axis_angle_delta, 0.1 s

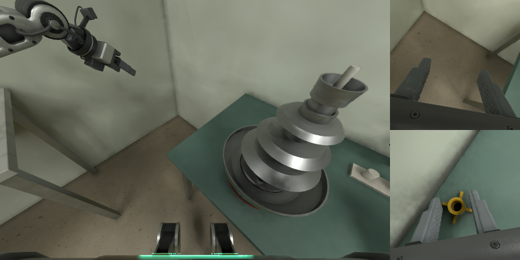R 351 -810 31, 0 -61 -79, -100 0 0, 37. L 590 256 282, 59 -27 -76, -42 -91 0, 64. Base. Head 0 49. Camera 118 0 490, 66 0 -75, 0 -100 0

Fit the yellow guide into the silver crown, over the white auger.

right position: 0.0 0.0 0.0; rotation: -0.92 0.35 -0.19 0.1; gripper: 3.5
base: 0.0 0.0 0.0
head: 0.1 0.0
